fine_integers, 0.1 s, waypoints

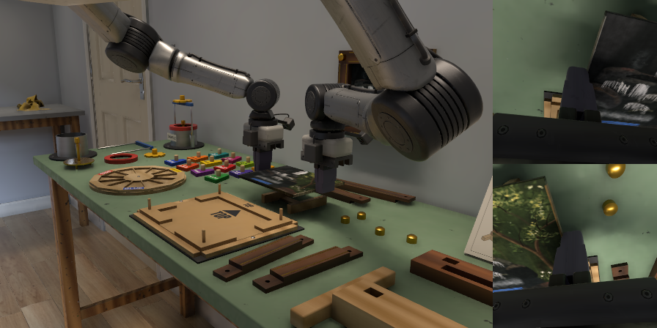R 387 -222 68, 0 -1 -100, -42 -91 1, 0. L 474 -34 69, 1 1 -100, -42 -91 -2, 0. Base. Camera -458 -497 325, 85 47 -23, 48 -88 0
38689,-22236,6808,30606,-6723,24,0,47401,-3421,6944,-30528,6767,-121,0,0,0,0

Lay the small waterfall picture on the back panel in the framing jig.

30229,-17702,6895,30654,-6821,-93,0,39473,210,7018,-30682,6848,50,0,4,-30,4
